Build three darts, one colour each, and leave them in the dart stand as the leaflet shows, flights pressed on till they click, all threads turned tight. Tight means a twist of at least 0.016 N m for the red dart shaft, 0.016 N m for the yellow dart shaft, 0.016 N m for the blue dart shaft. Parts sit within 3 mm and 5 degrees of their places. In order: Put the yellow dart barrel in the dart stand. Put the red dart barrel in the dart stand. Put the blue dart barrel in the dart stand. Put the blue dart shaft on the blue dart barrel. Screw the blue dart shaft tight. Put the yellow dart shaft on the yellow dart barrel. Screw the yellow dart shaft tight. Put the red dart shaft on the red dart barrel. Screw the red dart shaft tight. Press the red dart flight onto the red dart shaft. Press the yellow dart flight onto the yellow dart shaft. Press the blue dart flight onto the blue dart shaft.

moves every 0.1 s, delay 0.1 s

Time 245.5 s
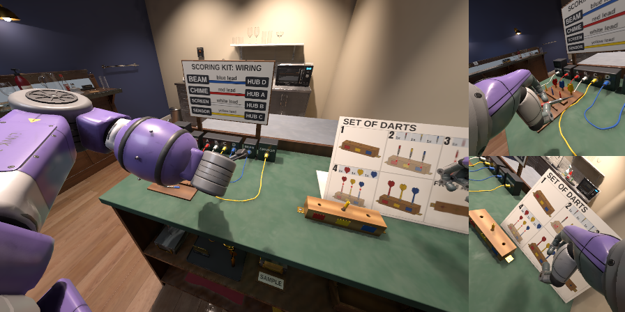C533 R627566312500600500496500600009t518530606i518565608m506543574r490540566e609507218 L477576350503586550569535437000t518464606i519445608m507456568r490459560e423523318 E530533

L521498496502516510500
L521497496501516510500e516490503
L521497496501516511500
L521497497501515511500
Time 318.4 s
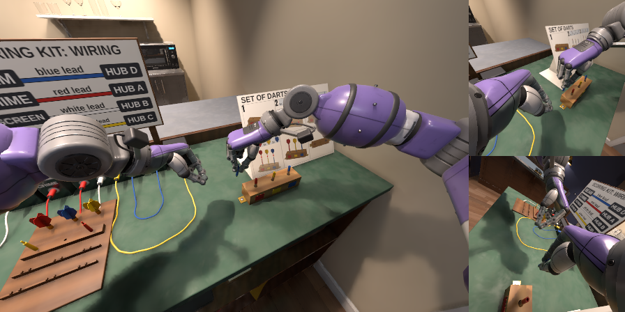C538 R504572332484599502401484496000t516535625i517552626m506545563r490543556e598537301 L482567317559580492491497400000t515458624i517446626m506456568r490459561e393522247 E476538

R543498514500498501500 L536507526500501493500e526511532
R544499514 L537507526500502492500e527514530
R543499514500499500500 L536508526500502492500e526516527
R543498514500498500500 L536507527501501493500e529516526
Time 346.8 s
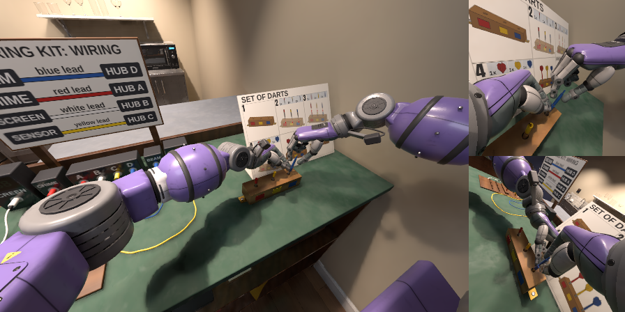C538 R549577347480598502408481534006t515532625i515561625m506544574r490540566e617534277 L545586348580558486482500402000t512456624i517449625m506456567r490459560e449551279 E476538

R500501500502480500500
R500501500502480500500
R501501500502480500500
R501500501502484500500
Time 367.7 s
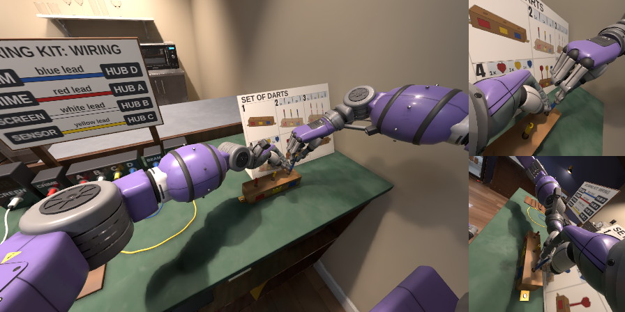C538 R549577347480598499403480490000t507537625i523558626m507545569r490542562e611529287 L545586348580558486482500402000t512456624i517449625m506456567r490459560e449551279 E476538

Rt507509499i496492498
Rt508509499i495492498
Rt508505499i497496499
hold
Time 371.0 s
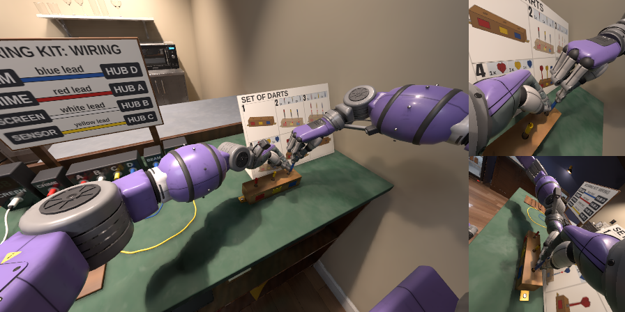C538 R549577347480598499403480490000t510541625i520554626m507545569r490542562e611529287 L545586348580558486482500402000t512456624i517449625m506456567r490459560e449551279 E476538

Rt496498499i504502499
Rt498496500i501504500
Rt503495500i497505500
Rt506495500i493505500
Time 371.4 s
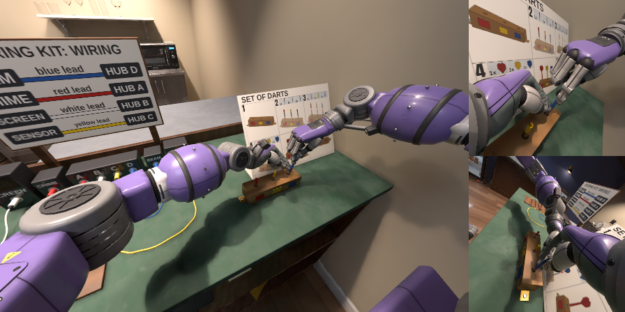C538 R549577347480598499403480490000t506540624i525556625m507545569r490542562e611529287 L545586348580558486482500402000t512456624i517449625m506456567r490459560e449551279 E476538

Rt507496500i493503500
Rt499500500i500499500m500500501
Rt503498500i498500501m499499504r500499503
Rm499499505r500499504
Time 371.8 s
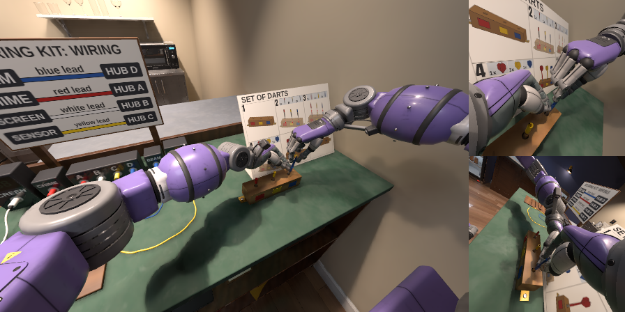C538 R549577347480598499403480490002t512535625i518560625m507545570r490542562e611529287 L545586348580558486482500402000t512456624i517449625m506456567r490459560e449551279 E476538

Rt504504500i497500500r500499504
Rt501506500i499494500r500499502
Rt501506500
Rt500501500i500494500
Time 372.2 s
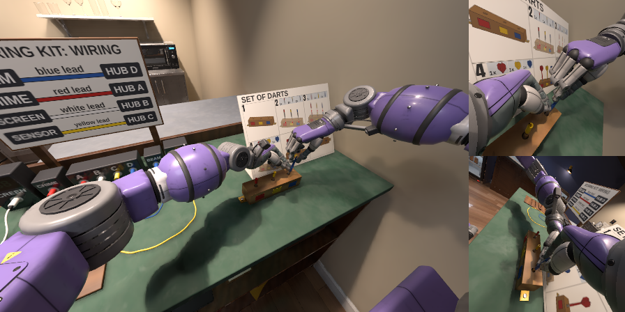C538 R549577347480598499403480490000t515537625i516559626m506544574r490540566e611529287 L545586348580558486482500402000t512456624i517449625m506456567r490459560e449551279 E476538

Rt501504499i501496499
Rt501509497i501492497m500500498r500500498
Rt502512496i502490496m500500497r500500497
Rt501511496m500500497r500500497
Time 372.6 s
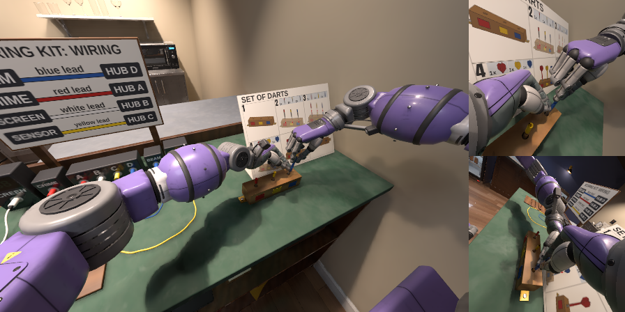C538 R549577347480598499403480490000t515538625i516555626m506544574r490540566e611529287 L545586348580558486482500402000t512456624i517449625m506456567r490459560e449551279 E476538

Rt501510497m500500497r500500497
Rm500500497r500500497
Rm500500497r500500497
hold
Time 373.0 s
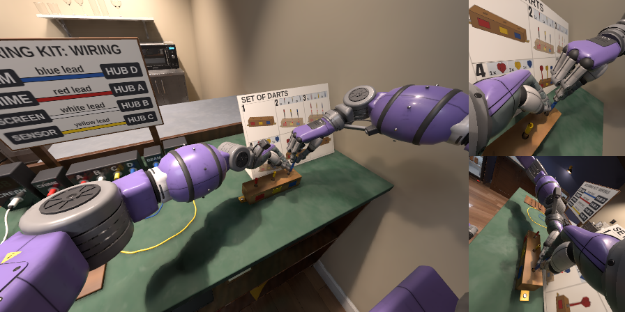C538 R549577347480598499403480490000t515539625i516555626m506544569r490540561e611529287 L545586348580558486482500402000t512456624i517449625m506456567r490459560e449551279 E476538

Rm500500497r500501497
hold
Rm500500497r500501497
hold
Rm500500497r500501499
hold
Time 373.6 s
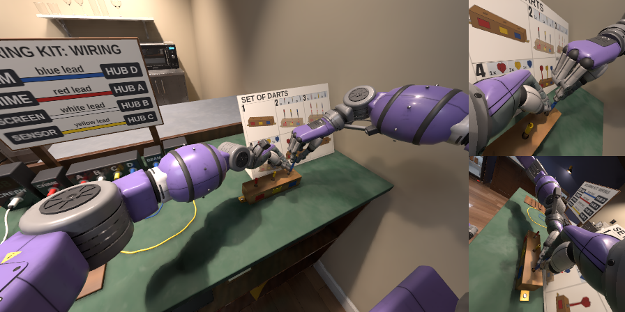C538 R549577347480598499403480490000t515539625i517555626m506544565r490542556e611529287 L545586348580558486482500402000t512456624i517449625m506456567r490459560e449551279 E476538

hold
Rm500501499r500501499
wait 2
Rt501505498i501495498m500499501r500499501
Rt500496500i501504500m500499502r500499502
Rt499496500m500499503r500499503
Rt496497500i504503500m500500503r500500503
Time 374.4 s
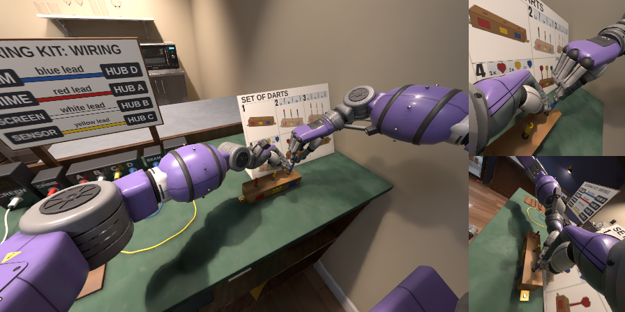C538 R549577347480598499403480490000t515538625i517556626m506544564r490542557e611529287 L545586348580558486482500402000t512456624i517449625m506456567r490459560e449551279 E476538

Rt492501500i506499500
Rt491504500i507496500m500500502r500500502
Rt495506500i505495500m500500502
Rt501506500i501494500
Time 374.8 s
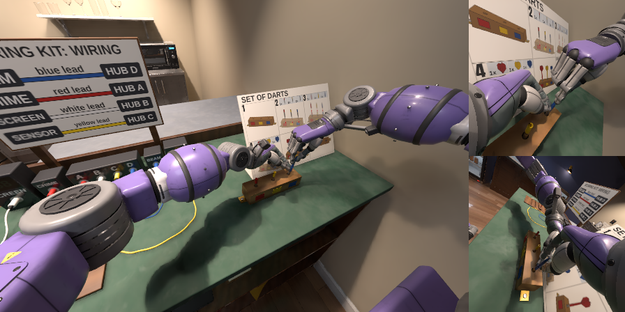C538 R549577347480598499403480490000t507537625i523557626m506544567r490542560e611529287 L545586348580558486482500402000t512456624i517449625m506456567r490459560e449551279 E476538

Rt507508499i497492498r500499501
Rt509509498i495491497m500500501
Rt508505499i496495498r500500501
Ri497496499
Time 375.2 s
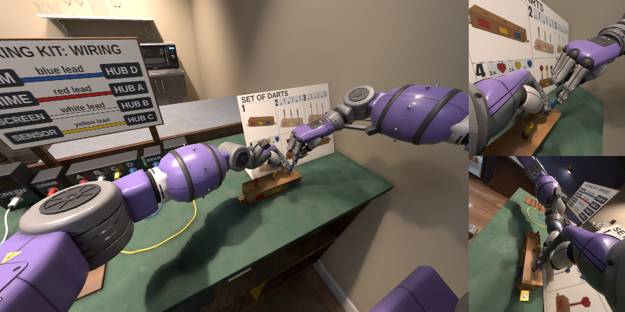C538 R549577347480598499403480490000t508543625i523551625m506544568r490541561e611529287 L545586348580558486482500402000t512456624i517449625m506456567r490459560e449551279 E476538

Rt508505499
Rt508506499i498495498
Rt508507498i498493497m500500501
Rt509508497
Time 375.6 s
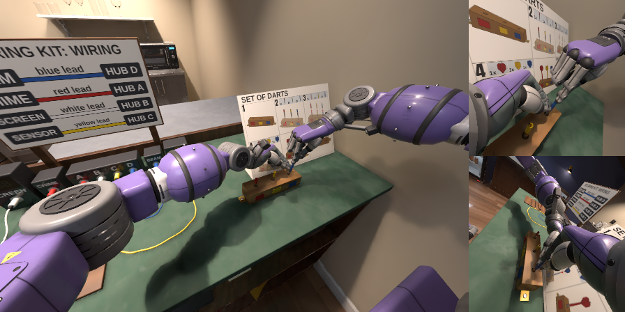C538 R549577347480598499403480490000t510541625i520553626m506544569r490541562e611529287 L545586348580558486482500402000t512456624i517449625m506456567r490459560e449551279 E476538

Ri498492497r500500501
Rt508509497
Rt507510497
Rt503499500i500501500
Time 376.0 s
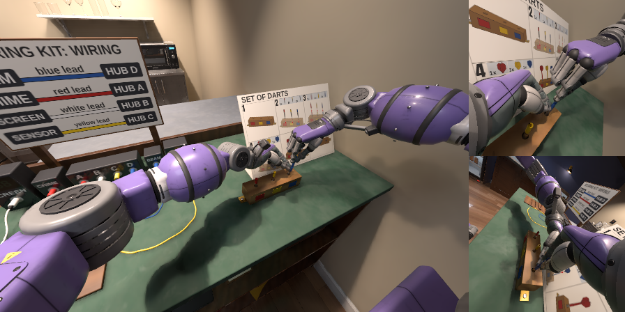C538 R549577347480598499403480490000t513539625i516555626m506544570r490541562e611529287 L545586348580558486482500402000t512456624i517449625m506456567r490459560e449551279 E476538

Rt502496500i500504500
Rt501496500i499505500
Rt498497500i501503500
Rt493500500i505501500
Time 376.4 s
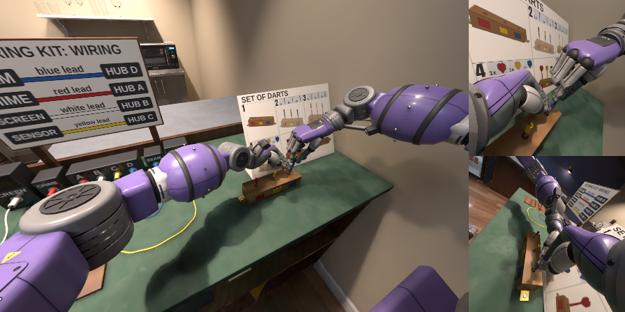C538 R549577347480598499403480490000t516536625i516558626m506544570r490541563e611529287 L545586348580558486482500402000t512456624i517449625m506456567r490459560e449551279 E476538

Rt491503500i509497500
Rt491506500i508495500
Rt497507499i504494499
Rt503508499i498492498
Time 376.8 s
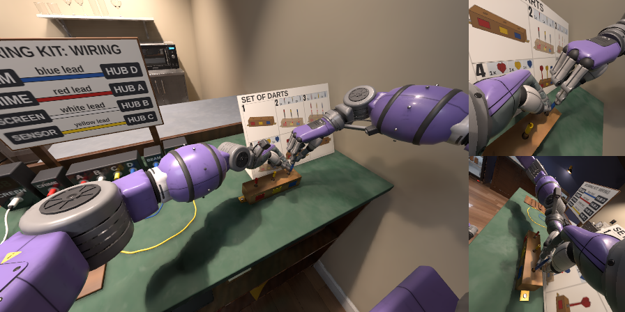C538 R549577347480598499403480490000t506537625i524557626m506544570r490541563e611529287 L545586348580558486482500402000t512456624i517449625m506456567r490459560e449551279 E476538

Rt509509498i496491497
Rt510505500i496494499
Ri497496499
Rt508504499
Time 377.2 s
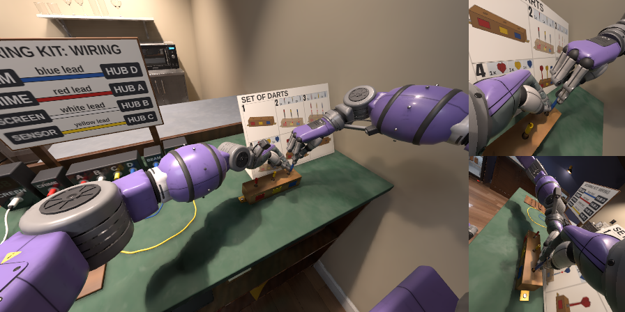C538 R549577347480598499403480490000t508543625i522551626m506544570r490541563e611529287 L545586348580558486482500402000t512456624i517449625m506456567r490459560e449551279 E476538

Rt508506498
Ri498495497
Rt509508497
Ri497494497
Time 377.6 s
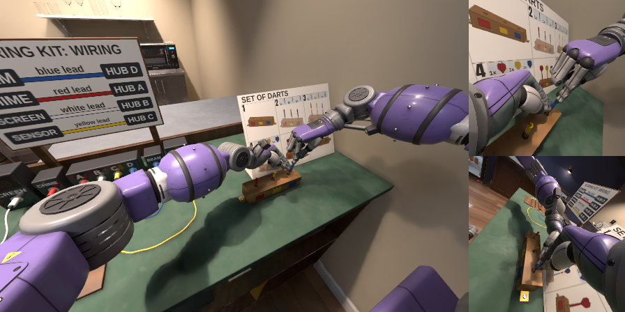C538 R549577347480598499403480490000t509540625i520551626m506544570r490541563e611529287 L545586348580558486482500402000t512456624i517449625m506456567r490459560e449551279 E476538

Rt510509497 L504502500
Rt510510497
Rt507501500i499504500
Rt506499500i499506500
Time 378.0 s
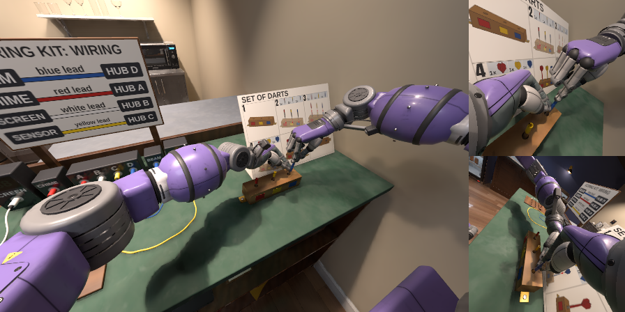C538 R549577347480598498403480490000t510538625i517552626m506544570r490541563e611529288 L545586348580558486482500402000t512456624i517448625m506456567r490459560e449551280 E476538

R502501501t505497500i499507500
Rt501497500i500506500
Rt496499500i504503499
Rt492502500i508500500 L504501499
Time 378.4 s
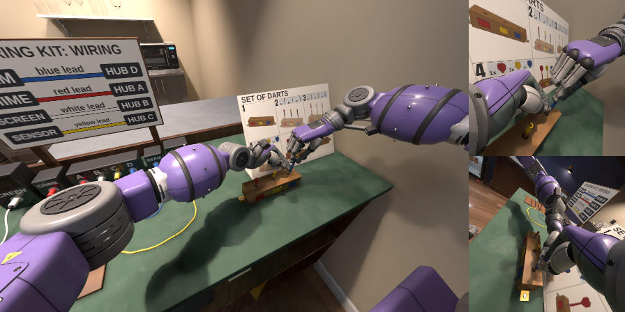C538 R549577347480598499403480490001t515535625i516558626m506544570r490541563e611529288 L545586348580558486482500402000t512456624i517449625m506456567r490459560e449551279 E476538

Rt491505500i509496500
Rt494506500i505495500
Rt501507499i500493499
Rt507509499i496491498
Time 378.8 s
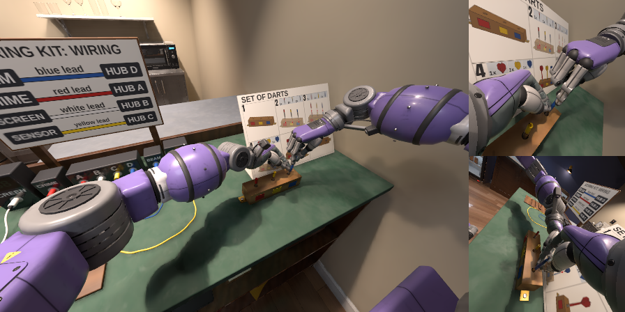C538 R549577347480598499403480490000t506538625i525556626m506544570r490541563e611529287 L545586348580558486482500402000t512456624i517449625m506456567r490459560e449550279 E476538

Rt509509498i495491497
Rt509505499i497495498
hold
Ri498495498
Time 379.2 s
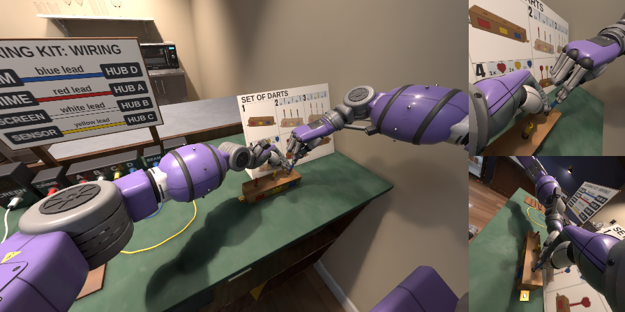C538 R549577347480598498403480490000t508542625i521552626m506544570r490541563e611529287 L545586348580558486482500402000t512456624i517449625m506456567r490459560e449550279 E476538

Rt508506498
Rt508507497
Rt508508497i498493497
Rt508509497i498492497
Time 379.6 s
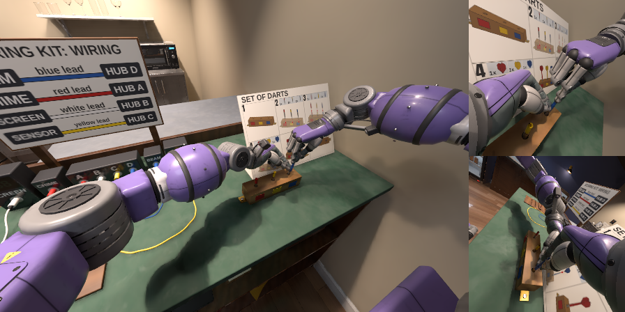C538 R549577347480598499403480490000t510540625i520554626m506544570r490541563e611529288 L545586348580558486482500402000t512456624i517449625m506456567r490459560e449550279 E476538

hold
hold
Rt503499500i499502500
Rt502496500i499505500
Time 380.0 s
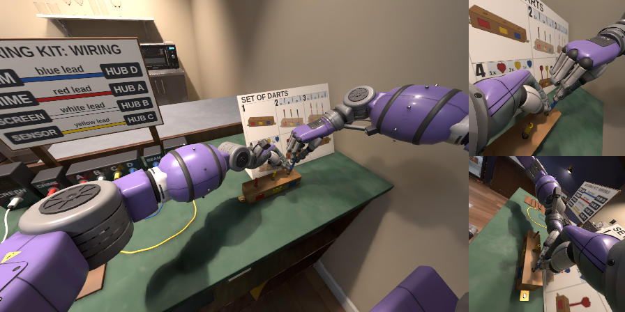C538 R549577347480598499403480490000t514539625i516555626m506544570r490541563e611529288 L545586348580558486482500402000t512456624i517449625m506456567r490459560e449550279 E476538

Rt502496500
Rt498497500i503503500
Rt493500500i507500500
Rt490504500i509497500
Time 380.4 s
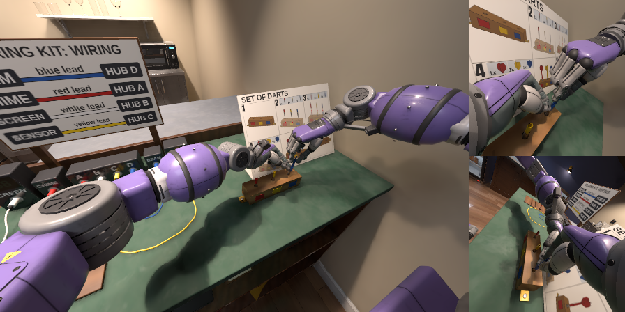C538 R549577347480598499403480490002t515535625i516559626m506544570r490541563e611529288 L545586348580558486482500402000t512456624i517449625m506456567r490459560e449550279 E476538

Rt492506500i507495500
Rt498507499i502494499
Rt505508499i497492498
Rt509509498i495490497
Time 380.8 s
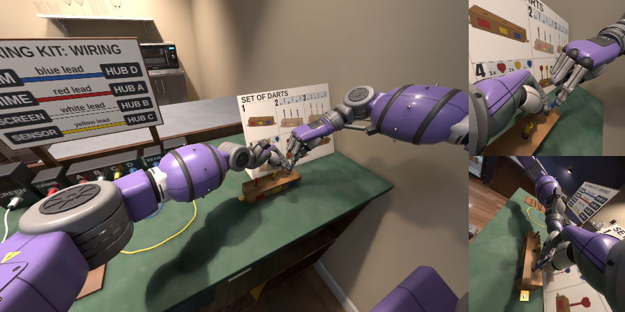C538 R549577347480598499403480490000t505540625i526555626m506544570r490541563e611529287 L545586348580558486482500402000t512456624i517449625m506456567r490459560e449550279 E476538

Rt509505500i496494499
Ri497496499
Rt508505499
Rt508506498
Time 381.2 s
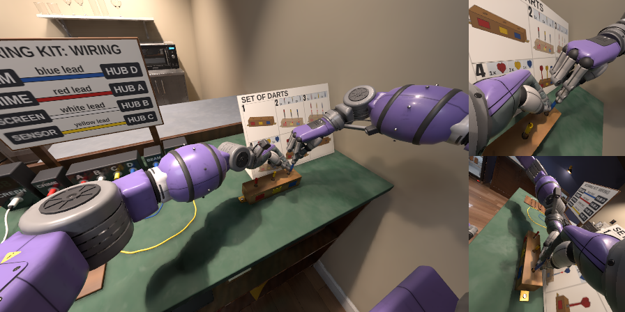C538 R549577347480598499403480490000t509541625i521552626m506544570r490541563e611529288 L545586348580558486482500402000t512456624i517449625m506456567r490459560e449550279 E476538

Rt508507497i498494497
Rt508507497i498493497
Rt508508497i498492497
Rt508509497
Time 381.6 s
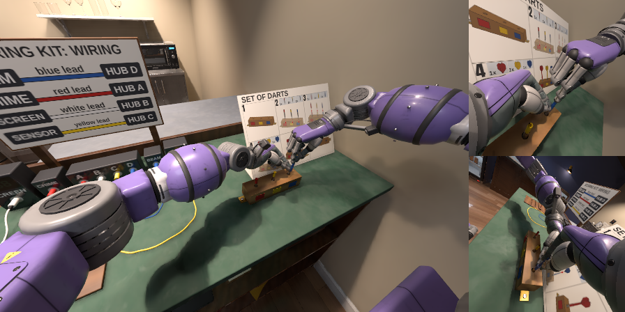C538 R549577347480598499403480490000t511540625i518554626m506544570r490541563e611529288 L545586348580558486482500402000t512456624i517449625m506456567r490459560e449550279 E476538

hold
Rt503500500i499501500
Rt502497500i499503500
Rt502496500i499505500
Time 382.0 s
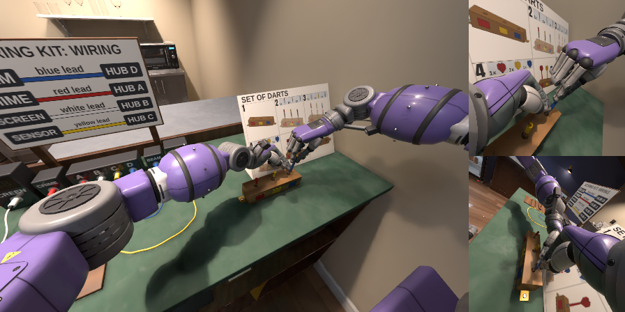C538 R549577347480598499403480490000t514538625i516555626m506544570r490541563e611529288 L545586348580558486482500402000t512456624i517449625m506456567r490459560e449550279 E476538

Rt500497500i501504500
Rt495499500i505501500
Rt491503500i509498500
Rt490505500i508495500
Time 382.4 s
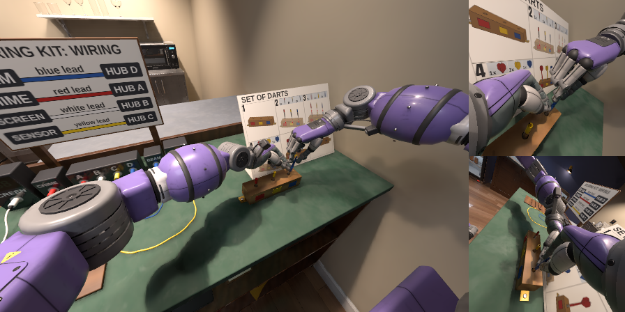C538 R549577347480598498403480490002t514535625i518559626m506544570r490541563e611529288 L545586348580558486482500402000t512456624i517449625m506456567r490459560e449550279 E476538

Rt495506499i504494499
Rt503507499i499493498
Rt508509499i496491498
Rt509508499i496492498
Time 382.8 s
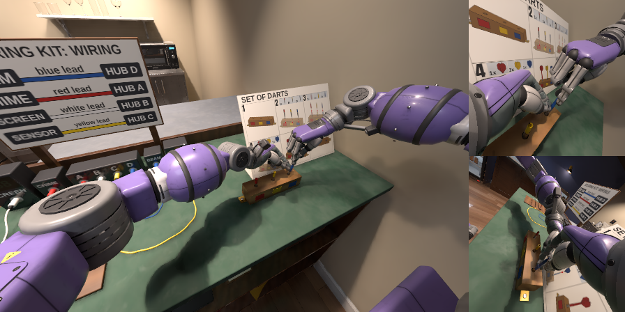C538 R549577347480598499403480490000t506541625i525553625m506544570r490541563e611529287 L545586348580558486482500402000t512456624i517449625m506456567r490459560e449550279 E476538

Rt508504500i497495499
Rt508504499
Rt509505499i498495498
Rt509506498i498494497
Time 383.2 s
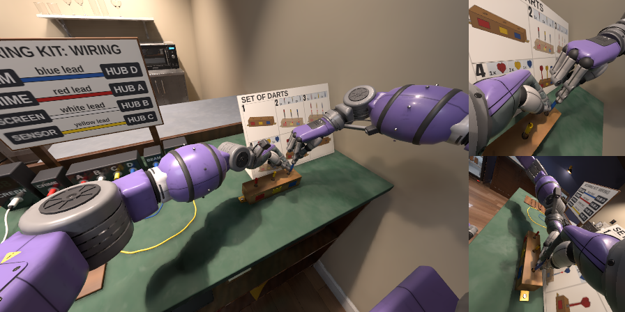C538 R549577347480598499403480490000t509542625i521552626m506544570r490541563e611529288 L545586348580558486482500402000t512456624i517449625m506456567r490459560e449550279 E476538

Rt509507497i498494497
Rt509508497i498494497
Rt509509497i498494497
Rt509510497
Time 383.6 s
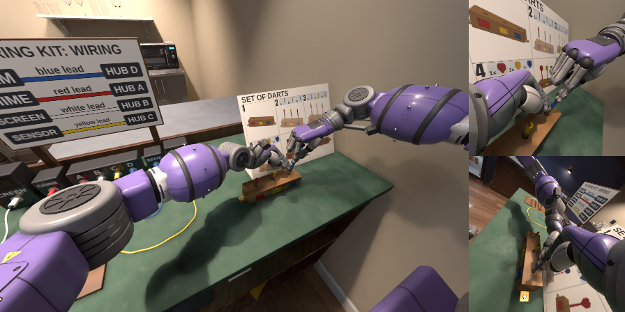C538 R549577347480598498403480490000t510539625i519552626m506544570r490541563e611529288 L545586348580558486482500402000t512456624i517449625m506456567r490459560e449550279 E476538

hold
Rt506499500i499505500 L504502500
Rt505496500i498508500
Ri499507500
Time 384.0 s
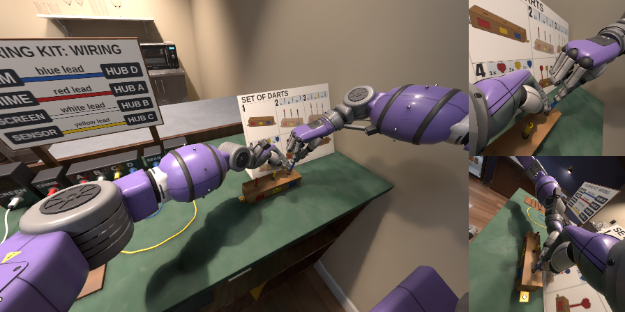C538 R549577347480598499403480490000t511538625i517553626m506544570r490541563e611529288 L545586348580558486482500402000t512456624i517449625m506456567r490459560e449551279 E476538

Rt498498500i503504499
Rt492501500i507500500
Rt490505500i509497500
Rt493506500i506495500
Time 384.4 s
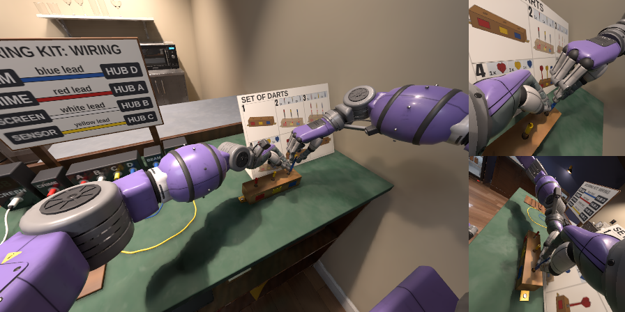C538 R549577347480598499403480490002t512534625i520559626m506544570r490541563e611529288 L545586348580558486482500402000t512456624i517449625m506456567r490459560e449551279 E476538

Rt500507499i501494499
Rt506509499i496492498
Rt509509499i495490498
Rt509505499i497495499
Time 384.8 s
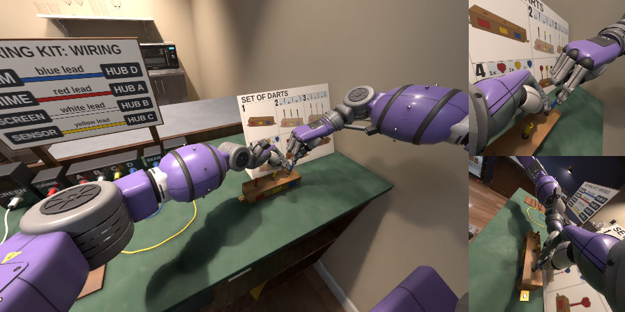C538 R549577347480598499403480490000t507542625i524552625m506544570r490541563e611529288 L545586348580558486482500402000t512456624i517449625m506456567r490459560e449551279 E476538

L503502499
Ri498496498
Ri498495498 L504501500
Rt508507498
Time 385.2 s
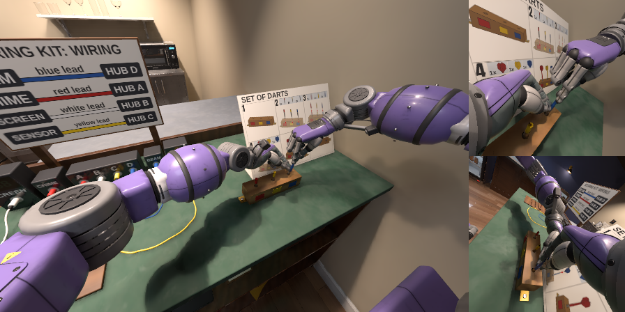C538 R549577347480598499403480490000t509541625i521553626m506544570r490541563e611529287 L545586348580558486482500402000t512456624i517448625m506456567r490459560e448551279 E476538

Ri498493497
Rt508508497
hold
hold
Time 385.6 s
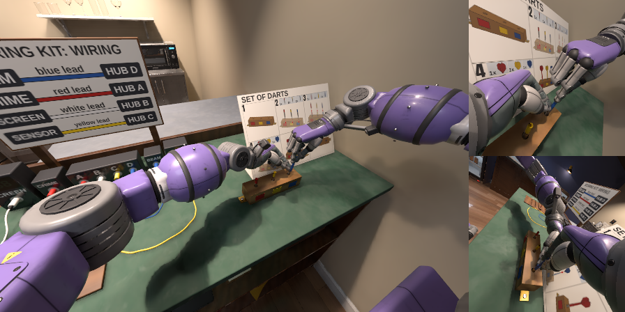C538 R549577347480598499403480490000t511540625i518554626m506544570r490541563e611529288 L545586348580558486482500402000t512456624i517449625m506456567r490459560e449551279 E476538

Rt502499500i499501500
Rt502496500i500504500
Rt501495500i500505500
Rt499497500i503503500
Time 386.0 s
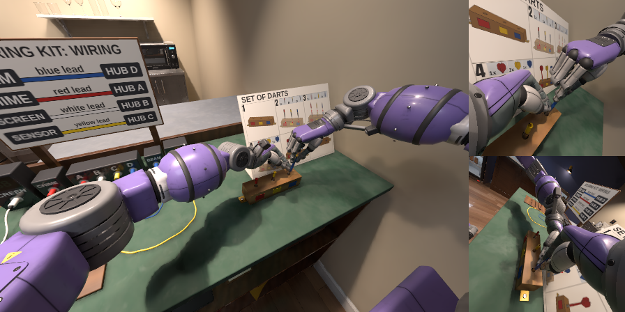C538 R549577347480598499403480490000t513537625i517556626m506544570r490541563e611529288 L545586348580558485482500402000t512456624i517449625m506456567r490459560e449551279 E476538

Rt495500500i506500500
Rt492504500i507497500
Rt493505500i506495500
Rt498506500i502495500
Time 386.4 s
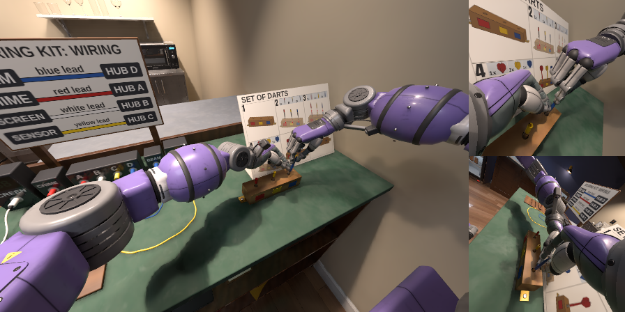C538 R549577347480598499403480490000t508536625i523558626m506544570r490541563e611529288 L545586348580558486482500402000t512456624i517449625m506456567r490459560e449551279 E476538

Rt505508499i498493498
Rt509509498i495491497
Rt510505499i496494498
Ri497496499
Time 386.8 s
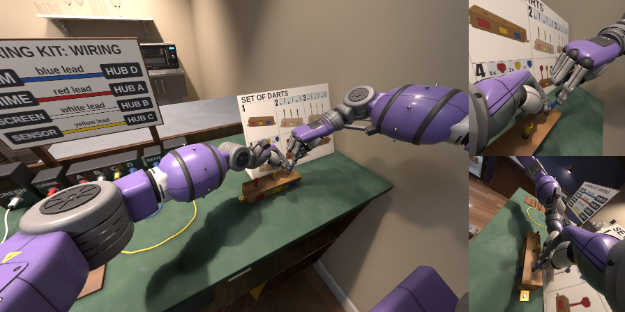C538 R549577347480598499403480490000t508543625i523551625m506544570r490541563e611529287 L545586348580558486482500402000t512456624i517449625m506456567r490459560e449551279 E476538

hold
hold
Ri499495498
Rt507506499
